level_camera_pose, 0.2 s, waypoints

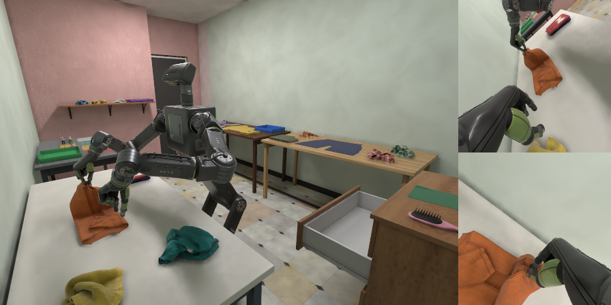R -690 414 989, 5 100 -6, -75 0 -66, 0, tips 18 38 125, 16 53 126, 6 45 63, -10 43 56, -22 42 51. L -387 393 687, -7 100 -6, 79 2 -61, 18, tips 14 -24 124, 15 -69 125, 6 -43 75, -10 -41 66, -21 -39 60. Base. Camera 1370, -1 27 96, 100 2 0
R327603497505600494425500434000t500500500i500500500m500500500r500500500l500500500 L403598422493600494579502439018t500500500i500500500m500500500r500500500l500500500 B500500500

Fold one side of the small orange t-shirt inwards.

Rt503540477i509460475
